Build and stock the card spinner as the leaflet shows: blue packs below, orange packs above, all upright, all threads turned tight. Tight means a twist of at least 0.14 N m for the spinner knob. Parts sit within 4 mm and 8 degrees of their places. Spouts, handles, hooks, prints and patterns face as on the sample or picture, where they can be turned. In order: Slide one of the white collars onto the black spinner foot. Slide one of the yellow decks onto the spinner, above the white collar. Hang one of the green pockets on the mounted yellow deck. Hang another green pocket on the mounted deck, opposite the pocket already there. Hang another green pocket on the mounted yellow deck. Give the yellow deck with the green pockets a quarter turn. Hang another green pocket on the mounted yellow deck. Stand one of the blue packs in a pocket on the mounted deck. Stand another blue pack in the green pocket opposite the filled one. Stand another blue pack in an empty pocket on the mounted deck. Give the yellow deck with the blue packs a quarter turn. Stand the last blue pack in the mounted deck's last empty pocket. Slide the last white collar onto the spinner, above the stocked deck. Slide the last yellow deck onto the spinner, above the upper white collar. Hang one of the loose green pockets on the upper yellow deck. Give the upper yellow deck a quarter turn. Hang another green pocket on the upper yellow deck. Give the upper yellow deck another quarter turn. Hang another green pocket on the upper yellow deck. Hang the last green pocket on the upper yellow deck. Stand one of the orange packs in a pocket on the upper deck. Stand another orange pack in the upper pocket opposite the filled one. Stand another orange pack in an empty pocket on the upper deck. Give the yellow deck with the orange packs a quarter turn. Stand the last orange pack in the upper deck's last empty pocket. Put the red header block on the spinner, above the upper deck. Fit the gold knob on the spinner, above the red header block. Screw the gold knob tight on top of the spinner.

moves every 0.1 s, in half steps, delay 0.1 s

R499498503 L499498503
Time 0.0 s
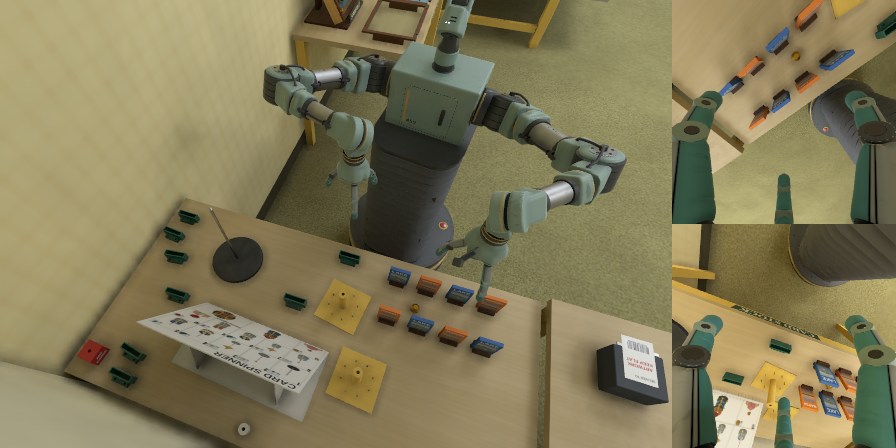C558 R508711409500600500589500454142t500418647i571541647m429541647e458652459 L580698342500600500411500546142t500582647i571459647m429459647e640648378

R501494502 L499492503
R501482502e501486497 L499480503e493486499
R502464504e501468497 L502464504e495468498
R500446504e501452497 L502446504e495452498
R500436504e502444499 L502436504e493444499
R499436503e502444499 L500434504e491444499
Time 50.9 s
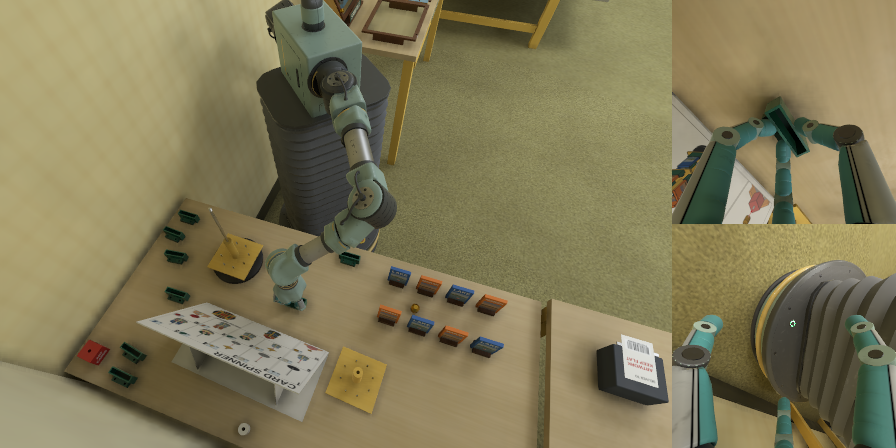C558 R468852586532587463498461408142t500418647i571541647m429541647e451731605 L462761343500600500532500595021t500522646i514490645m485490645e517663365

hold
hold
L499482509
L498466520
L494454545
L491452574
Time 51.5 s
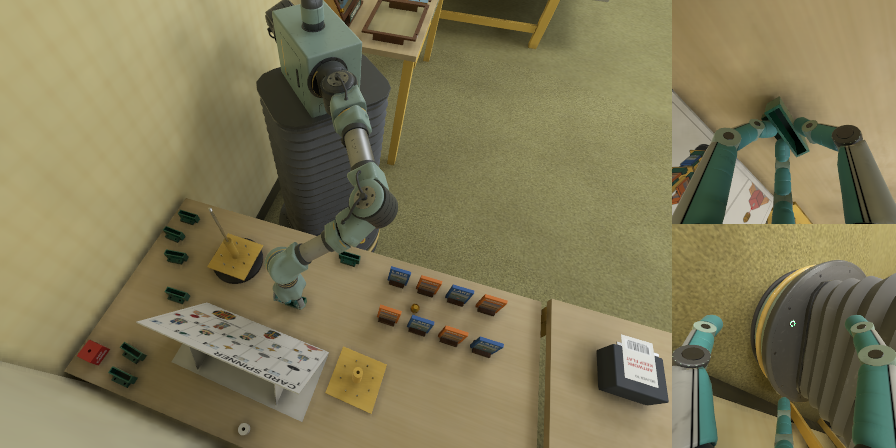C558 R468852586532587463498461408142t500418647i571541647m429541647e451731605 L462759345500600500532500595019t500521647i513490645m487490645e518663365

L484448605
L472444621500502500500
L452446627e473488491
L435450624500502500500e438488486
L416458617
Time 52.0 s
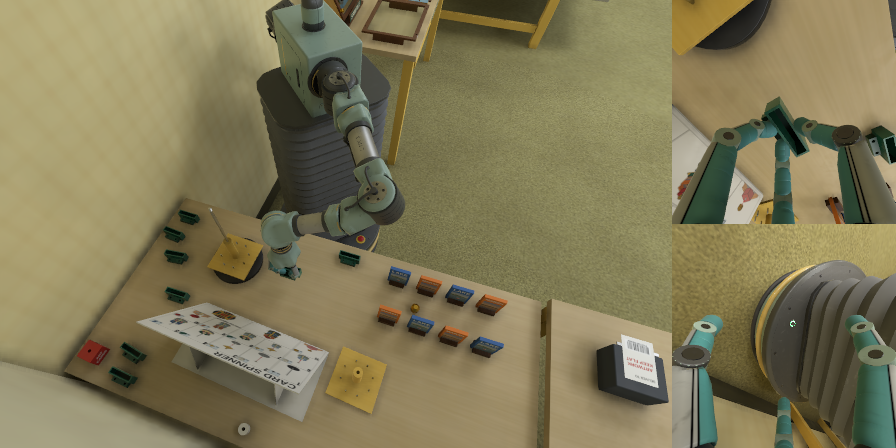C558 R468852586532587463498461408142t500418647i571541647m429541647e451731606 L455746370500600499533501594019t500521647i513490645m487490645e517660364

L406468609500502500500
L398484597499502502500
L397500583497502501500
L399506560i498505498m502505498
L406506539
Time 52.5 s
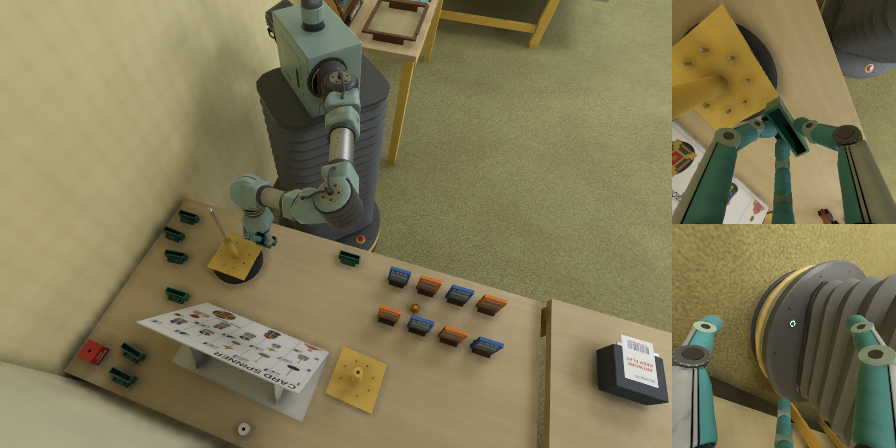C558 R468852586532587463498461408142t500418647i571541647m429541647e451731606 L435742390500600498534502594019t500521647i513490645m487490645e495660363

L418500521499502502500
L434500512
L459508506
L483516501
L500514500
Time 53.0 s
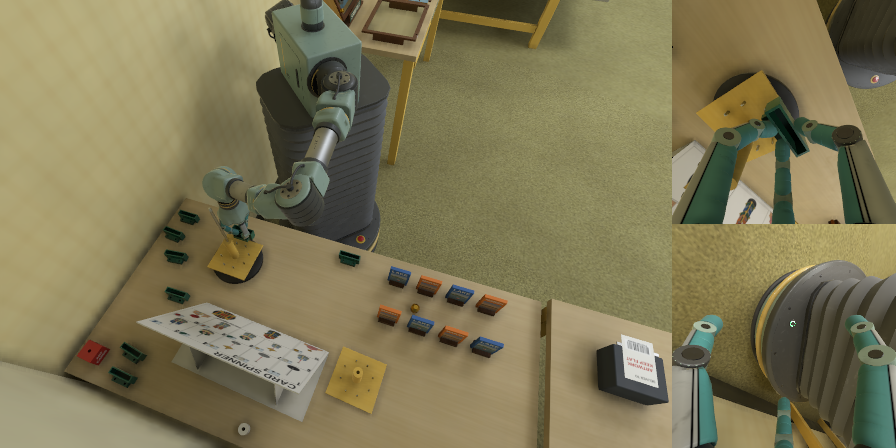C558 R468852587532587462498461408142t500418647i571541647m429541647e451731606 L417743396500600497535503594019t500521647i513491645m487491645e475661366

L503506499
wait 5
L503498499
hold
hold
hold
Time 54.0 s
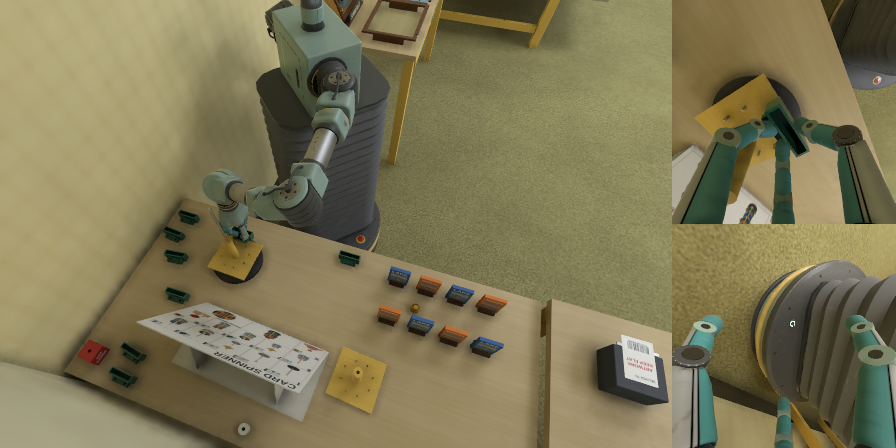C558 R468852586532587462498461408142t500418647i571541647m429541647e451731606 L417746396499600497535503594019t500521647i513491645m487491645e475662366

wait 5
L501498498i499505499m501505499
L499500497502498501500
L497502493
L498504492
L498504492502500501500
L499506497
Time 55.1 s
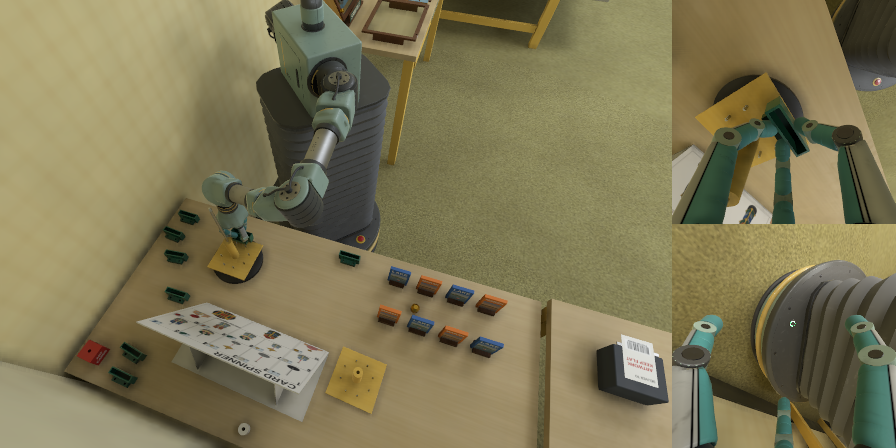C558 R468852586532587462498461408142t500418647i571541647m429541647e451731606 L416746395499600498534503594019t500521647i513491645m487491645e475663366

L500508500
L502510501
L502510501
L502510501
L502510501i497504498m503504498
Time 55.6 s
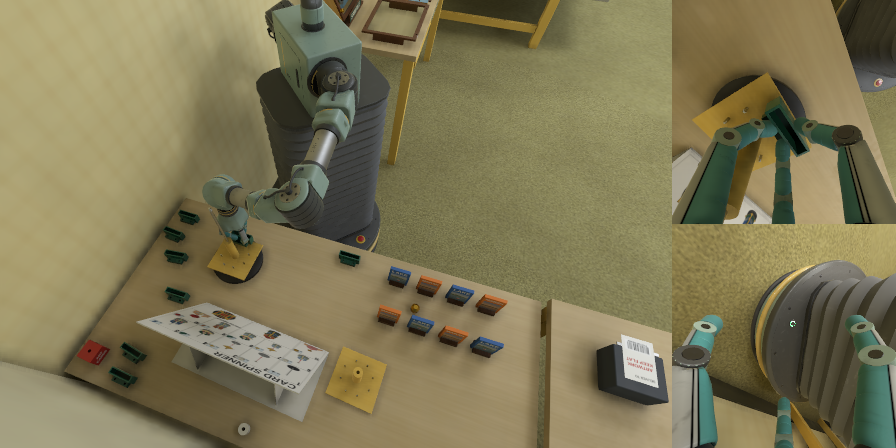C558 R468852586532587462498461408142t500418647i571541647m429541647e451731606 L416749394499600498534502594019t500521647i513491645m487491645e475664366

L502510501
L502508501
L502504501
hold
hold
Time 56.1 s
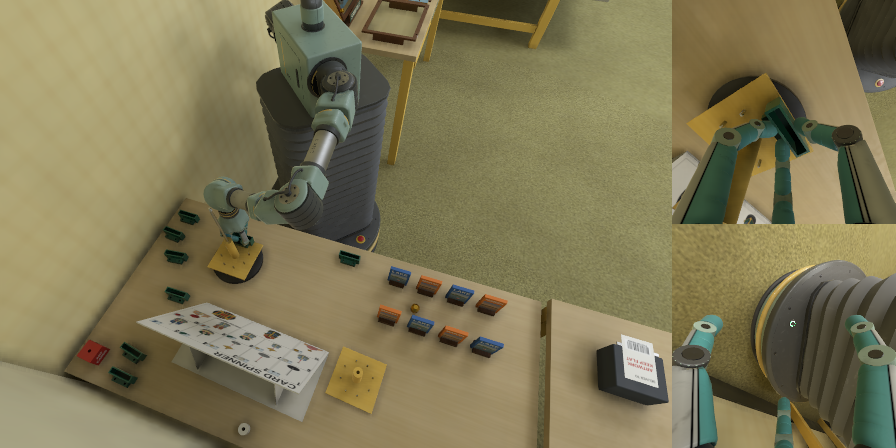C558 R468852587532587462498461408142t500418647i571541647m429541647e451731606 L416751394499600498534502594019t500521647i513490645m487490645e475666366

L502498501t500497499i498502499m502502499
Lt500499500i500501500m500501500
L502496501t500501500i501499500m499500500
Lt500503500i503499500m497499500
Lt500504500i504498500m496498500
Lt500505500i507497501m493497501
Lt500503500i507498501m493498501
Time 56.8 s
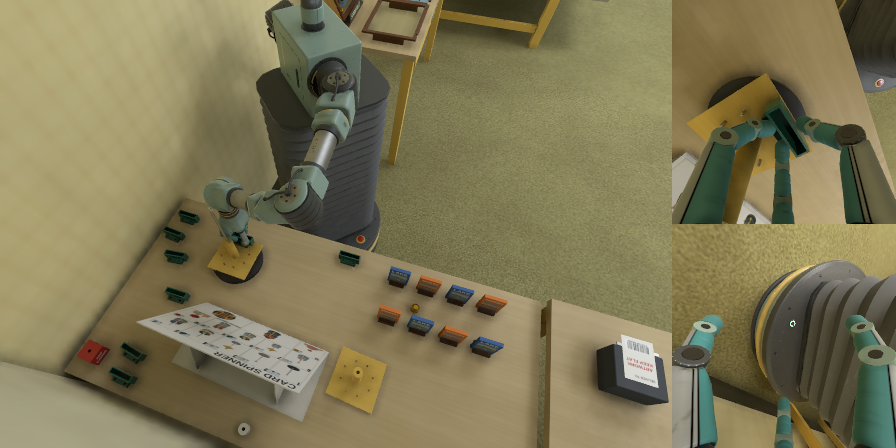C558 R468852586532587462498461408142t500418647i571541647m429541647e451731606 L416751394499600498534502594026t500525647i516488645m484488645e475665366

Li506499501m494499501
hold
L502494501t500503500i505498501m495498501
L502478501t500504500i505498501m495497501
L498460503
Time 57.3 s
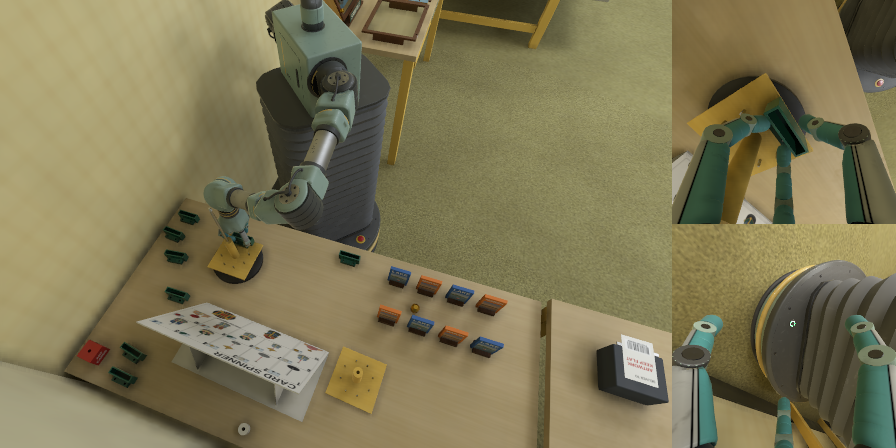C558 R468852586532587462498461408142t500418647i571541647m429541647e451731606 L416750394499600498534502594042t500530647i525486647m475486646e475665366

L480446521i502499500m498499500
L459446545502500501500
L433448569502500504500
L416454582503500507500
L407464589503500507500
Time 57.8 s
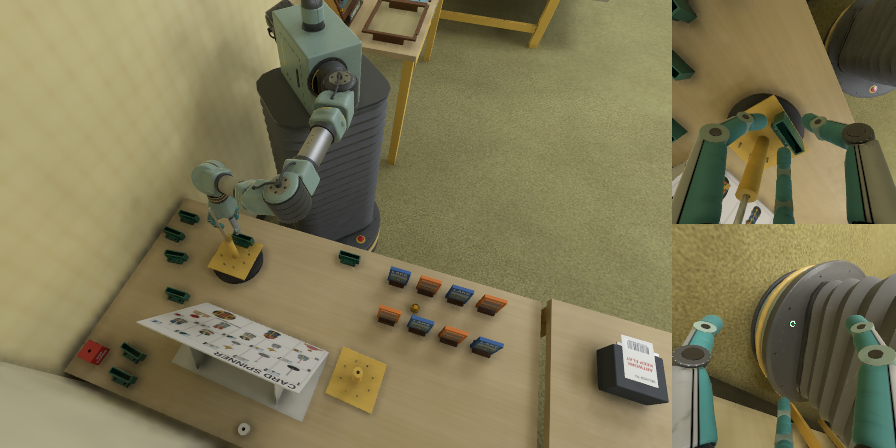C558 R468852586532587463498461408142t500418647i571541647m429541647e451731606 L405739405497600499534502594045t500531647i526485647m474485647e464660370

L408474587503500507500
L420482576503500507500
L430486566503500507500
L440490557503500507500
L446492551504500505500
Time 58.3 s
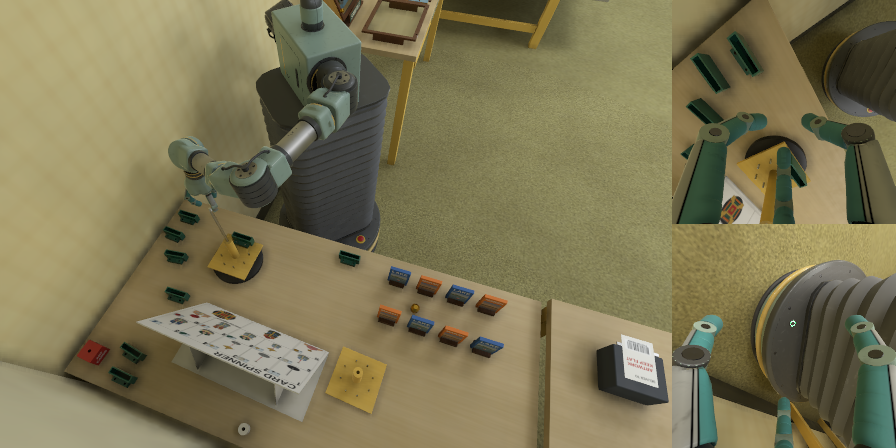C558 R468852587532587462498461408142t500418647i571541647m429541647e451731606 L386735422492600502534501594045t500531647i526485647m474485647e446660380

L464494532502500504500
L485494514
L499496502
hold
hold
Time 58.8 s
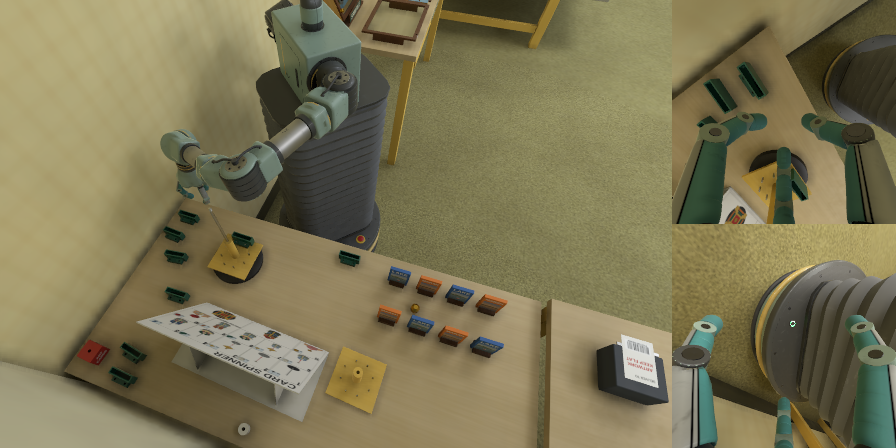C558 R468852587532587462498461408142t500418647i571541647m429541647e451731606 L381734426491600503534501594045t500531647i526485647m474485647e441661383

hold
hold
hold
L504498498
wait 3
B500501500
B502509500
